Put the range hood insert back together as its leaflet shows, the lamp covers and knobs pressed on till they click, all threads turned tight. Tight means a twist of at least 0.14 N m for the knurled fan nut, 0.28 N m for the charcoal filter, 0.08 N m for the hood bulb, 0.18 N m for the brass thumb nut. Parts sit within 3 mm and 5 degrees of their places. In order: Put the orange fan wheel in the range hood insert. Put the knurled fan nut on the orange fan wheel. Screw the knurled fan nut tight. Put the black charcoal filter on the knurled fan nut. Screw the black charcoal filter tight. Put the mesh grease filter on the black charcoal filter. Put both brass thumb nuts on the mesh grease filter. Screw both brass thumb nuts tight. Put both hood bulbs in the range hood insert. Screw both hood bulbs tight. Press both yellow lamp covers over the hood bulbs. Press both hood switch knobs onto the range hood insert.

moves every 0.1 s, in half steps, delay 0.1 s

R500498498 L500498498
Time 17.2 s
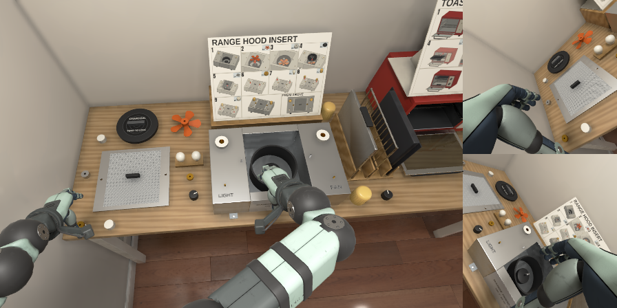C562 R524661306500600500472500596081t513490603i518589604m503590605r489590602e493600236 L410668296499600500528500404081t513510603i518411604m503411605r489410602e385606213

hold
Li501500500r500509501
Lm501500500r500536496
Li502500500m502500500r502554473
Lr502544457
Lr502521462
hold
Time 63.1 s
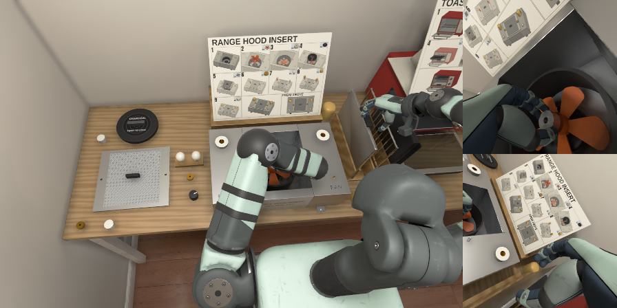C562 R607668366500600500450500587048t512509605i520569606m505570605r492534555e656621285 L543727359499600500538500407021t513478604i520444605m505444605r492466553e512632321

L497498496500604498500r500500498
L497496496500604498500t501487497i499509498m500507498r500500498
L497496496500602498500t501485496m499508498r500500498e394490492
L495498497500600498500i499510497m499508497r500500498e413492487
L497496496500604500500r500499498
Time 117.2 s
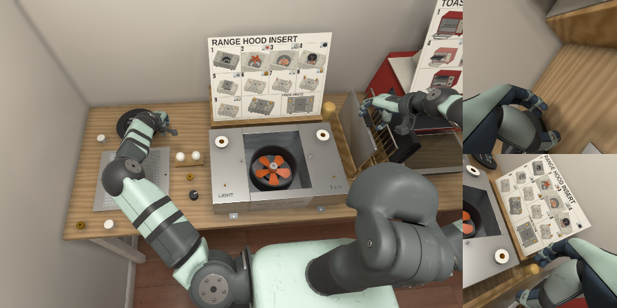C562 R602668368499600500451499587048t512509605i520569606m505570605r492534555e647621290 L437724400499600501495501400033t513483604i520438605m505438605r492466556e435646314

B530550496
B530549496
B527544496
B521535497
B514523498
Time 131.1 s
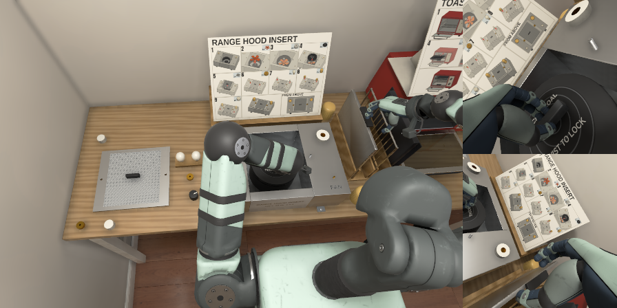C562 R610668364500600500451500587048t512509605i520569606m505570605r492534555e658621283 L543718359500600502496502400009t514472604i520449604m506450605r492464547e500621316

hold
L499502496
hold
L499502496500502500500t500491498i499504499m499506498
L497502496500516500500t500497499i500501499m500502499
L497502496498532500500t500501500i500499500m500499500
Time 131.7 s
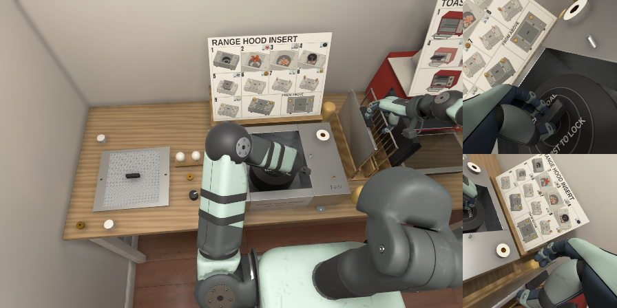C562 R610668364500600500451500587048t512509605i520569606m505570605r492534555e658621283 L543718359500600502492502400010t513472604i520449604m505450605r492464547e499621316

L497500496498540500500
L497500496500542500500m500499500
L497498496500542500500t499501500i500499500m500499500
L499498496498542500500t499503500i500498500m500497500
L500496498498540500500t499508500i500493500m500491500r500501502
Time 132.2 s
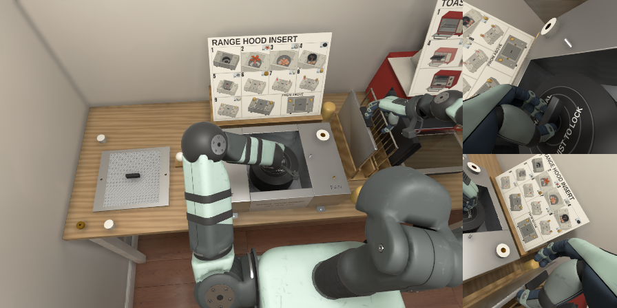C562 R610668364500600500451500587048t512509605i520569606m505570605r492534555e658621283 L543719359499600501457501410015t514474604i521445605m505448605r492464547e486622316

L498496498500540498500t499511500i500488500m500488500r500501504
L498496498500540498500t499512500i500484500m500487500r500502505
L496498499500540500500t500510500i499490500m500490500r500501505e460520502
L498496500500542500500i499497500r500501504
L498496500500542500500r500500503
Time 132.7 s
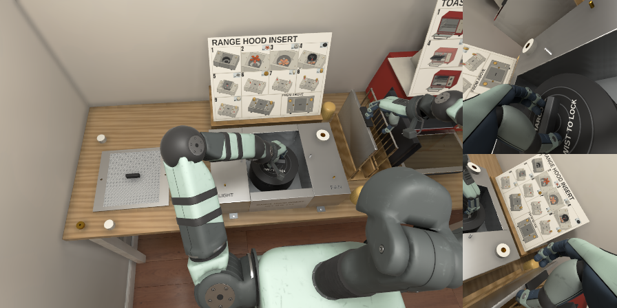C562 R610668364500600500451500587048t512509605i520569606m505570605r492534555e658621283 L543718359500600501427500431045t513489604i520430605m505432605r492466554e476626316

L498498498500544500500
L498500498500550500500
L498500498500570498500
L500500498500590498500
L499500496500600500500i501501500
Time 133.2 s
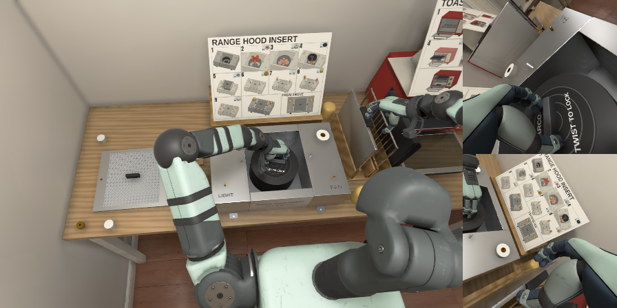C562 R610668364500600500451500587048t512509605i520569606m505570605r492534555e658621283 L543718360500600500402501482047t513490604i519430605m505431605r492466555e474630318

L501500496500600500500i501502501
L501500496500600500500
L499500494500602500500
L499500494500602500500i501502500
R497498496 L499500494500598500500
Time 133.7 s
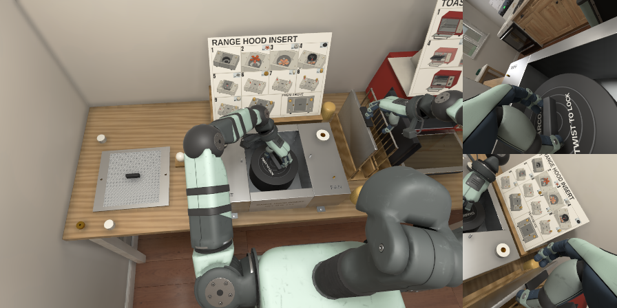C562 R610668364500600500451500587048t512509605i520569606m505570605r492534555e658621283 L544718360501600501426500567047t513490604i519431606m505431605r492466555e491636325

L497500492498580500500t499500500
L495498493498558502500
L495498495500532502500t496499500
L493500495500512500500
Lt493498500
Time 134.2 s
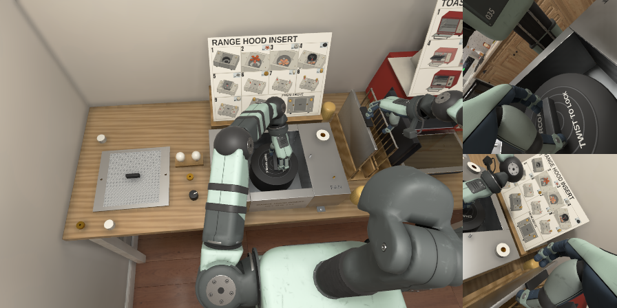C562 R610668364500600500451500587048t512509605i520569606m505570605r492534555e658621283 L544718359500600500462500592048t517491604i518431606m505431605r492466555e503640327

Lt492498500
Lt495498500i503500500
Lt496494500i502502500m500503500
L495498495500498500500t497490499i502504500m500505499r500500498
L495500495500482500500t497487499i502506500m500506499
L495500495500462500500t497489498m500503499r500500497
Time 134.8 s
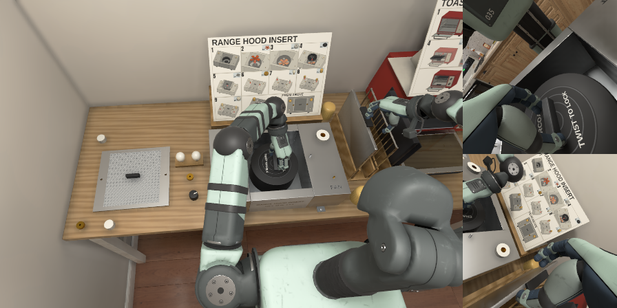C562 R610668364500600500451500587048t512509605i520569606m505570605r492534555e658621283 L544718360501600500460500592044t517489605i517430606m505435605r492466554e502640327

L495498495500452500500t497494499m500499500
L495498497500452500500t497499500i501503500r500500498
L497498496500470500500t499500500i501504499m500502500r500500498
L500498498500488500500t499500500r500499498
Lt499507501i501498500m500496501r500500504
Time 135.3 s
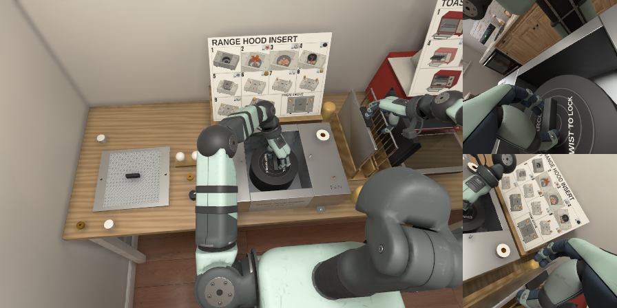C562 R609668364500600500451500587048t512509605i520569606m505570605r492534555e658621283 L543718359500600500432500573034t513483604i520435605m505436604r492466551e494637326

Li500495501
Li500496500
Lt500503500
Lt500498500i500501500m500501500
L498482498500498500500t500494500i500504500m500505500
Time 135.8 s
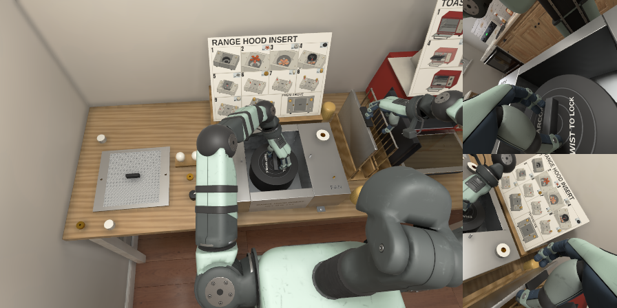C562 R610668364500600500451500587048t512509605i520569606m505570605r492534555e658621283 L543718359500600500432500573045t512489605i520432605m505432605r492466555e494637326

L496456499500496500500i500505500
L467440497500484500500t500495500i500505500m500505500
L430436493500466500500t500499500i500502500m500501500
L396448492500452500500t501491498i500504500m500505499r500500499
L375466493500444500500t500499500i500502500m500502500r500500501
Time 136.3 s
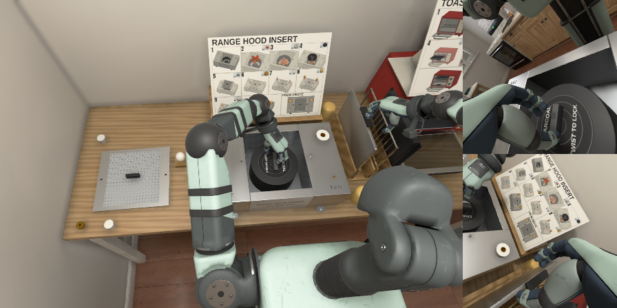C562 R610668364500600500451500587048t512509605i520569606m505570605r492534555e658621283 L534706359500600500420500560033t512483605i520437605m505437605r492466555e480626318

L370484494500440500500m500501500
L370494494500436500500t500503500r500500501
L370500494500434500500e404496432
L369504492498430500500
L367506492498428500500
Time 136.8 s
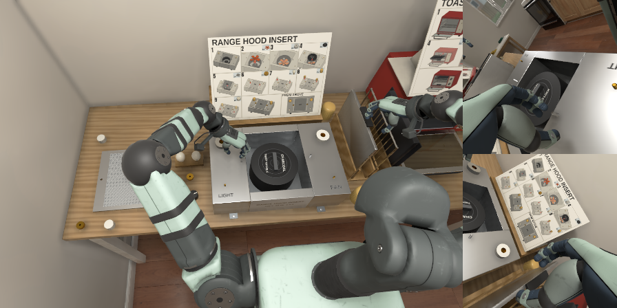C562 R610668364500600500451500587048t512509605i520569606m505570605r492534555e658621283 L500703358501600500400500507030t513482604i520439605m505439605r492466556e454622300

L367508492500426502500
L369510492500424502500
L371512494500426502500
L371514494500426502500
L370516494500426502500e458526442
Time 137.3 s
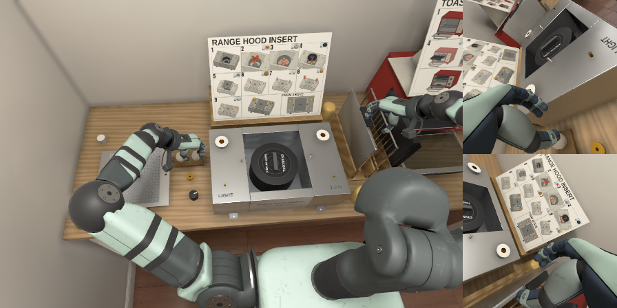C562 R609668364500600500451500587048t512509605i520569606m505570605r492534555e658621283 L466706357500600500418500442031t513482604i520439605m505439605r492466556e439625281

L371518494500428502500
L371520494500432502500
L373526492500434502500
L377532493500438502500
L388542493500444502500
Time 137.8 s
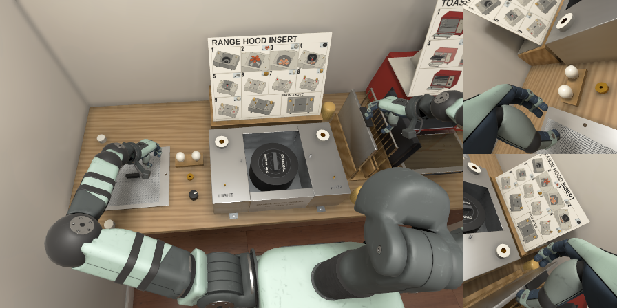C562 R609668364500600500451500587048t512509605i520569606m505570605r492534555e658621283 L432713356500600500469500405031t513482604i520439605m505439605r492466556e431633271

L400548493500452502500
L426552495500464502500e483542509
L457550497500474500500
L481534497500484500500
L495512497
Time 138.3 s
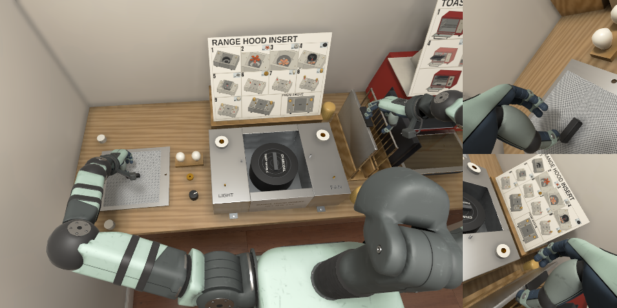C562 R609668364500600500451500587048t512509605i520569606m505570605r492534555e658621283 L411726356501600500504499400031t513482604i520439605m505439605r492466556e427642273

hold
hold
hold
hold
L502498500
L504498499
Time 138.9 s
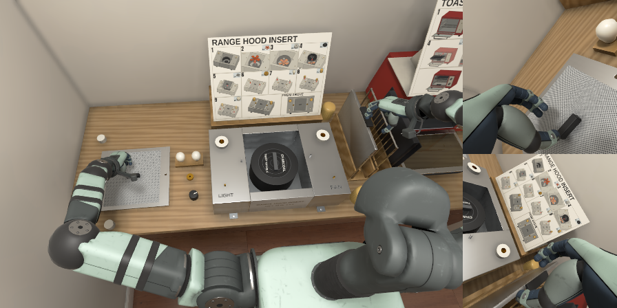C562 R609668364500600500451500587048t512509605i520569606m505570605r492534555e658621283 L411726356500600500505500400031t513482604i520439605m505439605r492466556e427642273

L504496499
hold
hold
hold
L501520496500498502500
L501540494
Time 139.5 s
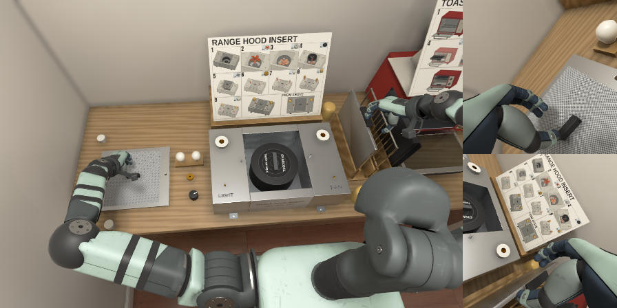C562 R609668364500600500451500587048t512509605i520569606m505570605r492534555e658621283 L412726356500600500505500400031t513482604i520439605m505439605r492466556e427642273

L501550494500498500500
L499544496t500499500i500502500m500502500
L501538496t500496500i500505500m500505500
L501532496m500505500
L502518498t500496500i500505500m500505500
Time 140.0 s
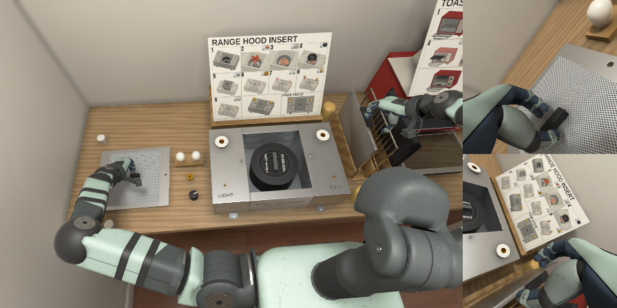C562 R609668364500600500451500587048t512509605i520569606m505570605r492534555e658621283 L411738356500600500506500400025t513480604i520442605m505442605r492466556e426648276

Lt500497500i500505500m500505500
Lt500497500i500505500m500505500
Lt500497500i500505500m500505500
Lt500496500i500506500m500506500
Li500506500m500506500
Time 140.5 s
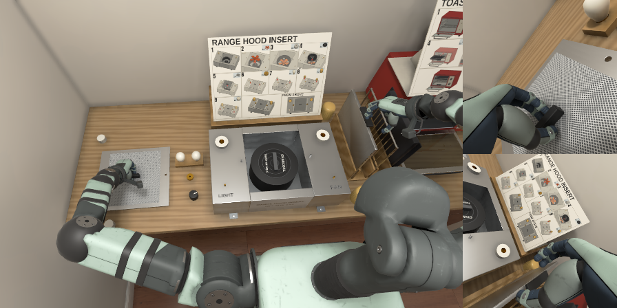C562 R609668364500600500451500587048t512509605i520569606m505570605r492534555e658621283 L411740356500600500506500400014t513476604i520449606m505449606r492466556e426649277

Lt500496500i500506499m500506499
Lt500498500i500502499m500502499
Lt500492498i499503499m499503498r500500498
Lt501486495i498505498m499505497
Lt501485495i498507498m499506497r500500497
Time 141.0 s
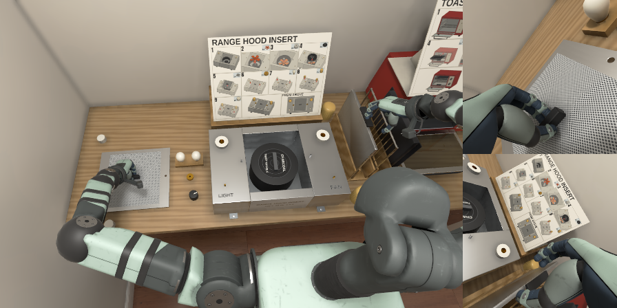C562 R609668364500600500451500587048t512509605i520569606m505570605r492534555e658621283 L411740356500600500506500400008t513473604i520453606m505453605r492466554e426649277

Lt501485495i498508497m500508497
Lr500500498
Li499508497r500500498
R503500493 L500492498r500500498
R504500475 L502470498
R507500452 L504442499m499507496r500500498
